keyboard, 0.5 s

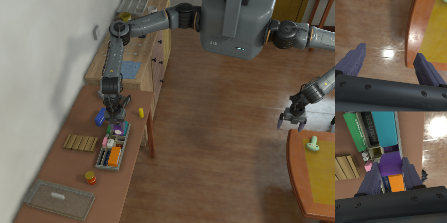R -275 1173 956, 0 100 0, 99 0 -13, 42. L 611 1228 986, 0 100 0, 97 0 -24, 94. Base. Camera 1974, -2 74 67, 100 2 0

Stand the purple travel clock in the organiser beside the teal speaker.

R> a1 f3 s1 x4
